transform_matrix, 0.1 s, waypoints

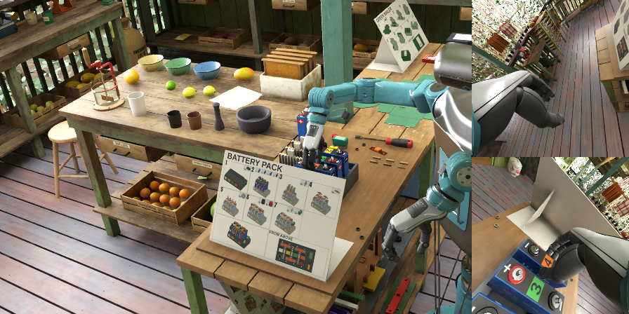R 502 -229 1026, -1 1 -100, 64 77 0, 30, tips 15 26 124, 21 71 125, 3 72 125. L 450 431 1195, 0 0 -100, -100 -1 0, 43, tips 15 -18 125, 21 -76 126, 5 -76 126. Base. Camera 826 1328 2036, -4 -86 -51, -99 12 -12
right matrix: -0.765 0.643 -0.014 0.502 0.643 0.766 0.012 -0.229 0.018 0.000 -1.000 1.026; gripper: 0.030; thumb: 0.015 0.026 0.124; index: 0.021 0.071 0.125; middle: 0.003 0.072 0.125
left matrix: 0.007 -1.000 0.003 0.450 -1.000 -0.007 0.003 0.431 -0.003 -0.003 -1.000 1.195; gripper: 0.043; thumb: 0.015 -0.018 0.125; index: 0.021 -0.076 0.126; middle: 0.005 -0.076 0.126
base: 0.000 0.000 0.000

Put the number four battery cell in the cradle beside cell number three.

right matrix: -0.768 0.640 -0.017 0.501 0.640 0.768 0.008 -0.228 0.019 -0.005 -1.000 1.024; gripper: 0.016; thumb: 0.016 0.034 0.121; index: 0.021 0.065 0.124; middle: 0.004 0.068 0.124
left matrix: -0.002 -1.000 0.001 0.449 -1.000 0.002 0.002 0.431 -0.002 -0.001 -1.000 1.195
